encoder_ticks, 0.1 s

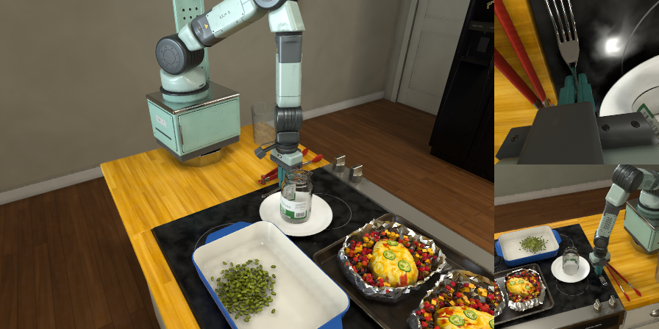R joints -27 55 -11 120 57 11 -121, 373 86 16, 0 0 -100, 100 -8 0, 7. Camera 990 -536 611, -68 52 -52, 62 78 -2
1744,2674,1925,3409,2693,2168,668,7

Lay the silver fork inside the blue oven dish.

1739,2668,1919,3411,2690,2174,672,0
